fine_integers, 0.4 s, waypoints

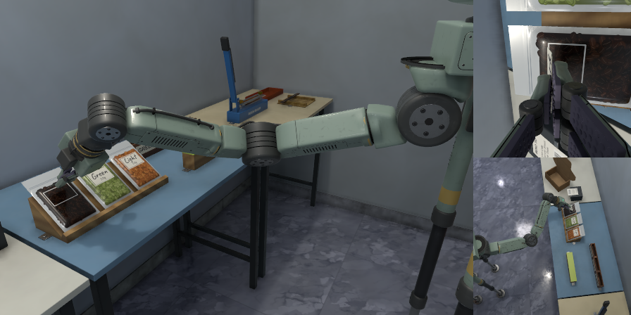R 974 223 128, 71 -16 -68, -67 14 -73, 0. Base. Camera 377 769 484, 29 -87 -40, -95 -32 0
97426,22285,12826,-15779,19418,-8461,2,0,0,0

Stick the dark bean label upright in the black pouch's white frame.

97927,22297,12424,-15779,19462,-8295,0,-1,-13,-1
